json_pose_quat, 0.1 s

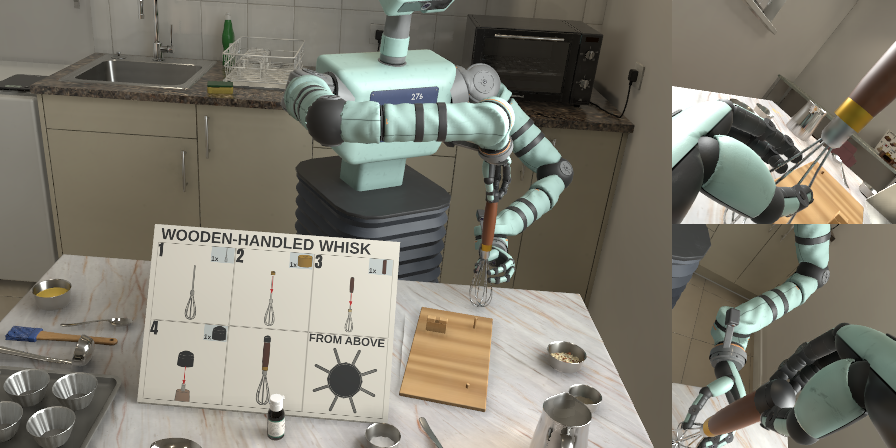R 456 6 1060, 0 0 -100, -46 89 0, 17, tips 8 26 104, 17 55 105, 2 55 104. L 461 14 883, 34 -94 -5, -94 -33 -5, 20, tips 12 -23 103, 19 -54 106, 3 -57 106. Base. Camera 1472 -874 1582, -81 42 -42, 44 90 5
{"right": {"position": [0.456, 0.006, 1.060], "rotation": [0.000, -0.238, 0.971, -0.001], "gripper": 0.017, "thumb": [0.008, 0.026, 0.104], "index": [0.017, 0.055, 0.105], "middle": [0.002, 0.055, 0.104]}, "left": {"position": [0.461, 0.014, 0.883], "rotation": [0.383, 0.580, -0.433, 0.575], "gripper": 0.020, "thumb": [0.012, -0.023, 0.103], "index": [0.019, -0.054, 0.106], "middle": [0.003, -0.057, 0.106]}, "base": [0.000, 0.000, 0.000]}

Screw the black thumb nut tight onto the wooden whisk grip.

{"right": {"position": [0.456, 0.006, 1.062], "rotation": [0.000, -0.234, 0.972, -0.001], "gripper": 0.002, "thumb": [0.027, 0.060, 0.085], "index": [0.017, 0.035, 0.096], "middle": [0.003, 0.045, 0.100]}, "left": {"position": [0.461, 0.014, 0.882], "rotation": [0.378, 0.584, -0.428, 0.577], "gripper": 0.005, "thumb": [0.017, -0.049, 0.094], "index": [0.017, -0.035, 0.098], "middle": [0.004, -0.042, 0.099]}}
